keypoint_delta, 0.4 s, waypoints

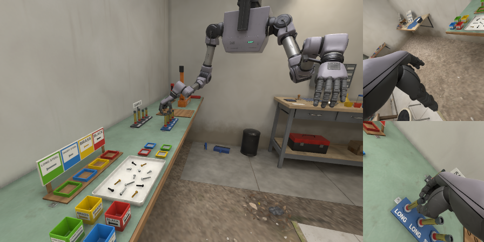R -111 348 1250, 1 100 1, -100 1 -6, 20, tips 15 29 123, 22 65 125, 5 64 125, -12 42 56, -28 40 51. L 497 110 614, 0 100 0, 53 0 85, 96, tips 15 12 123, 26 -105 124, 5 -106 125, -16 -106 122, -40 -102 103. Base. Camera 464, 1 31 95, 100 -2 0

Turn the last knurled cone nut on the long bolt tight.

R499501502485500532511499465t500499501i500500500m500502500r500498508l500498507 L500500500500500500500500500t500500500 B500500500
